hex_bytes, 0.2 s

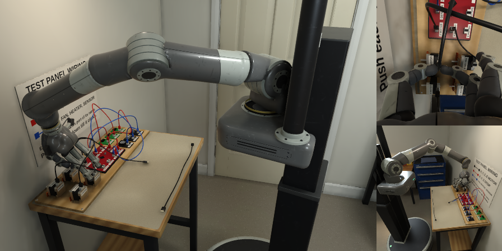R -434 620 899, 7 97 22, 96 -1 -27, 4, tips 0 -16 159, 30 94 176, 0 12 161, -30 95 177. Base. Camera 694, 0 45 89, 100 1 0

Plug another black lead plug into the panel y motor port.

80F7FB7C3800800800FFF800800800800800800800800800800800800800800800
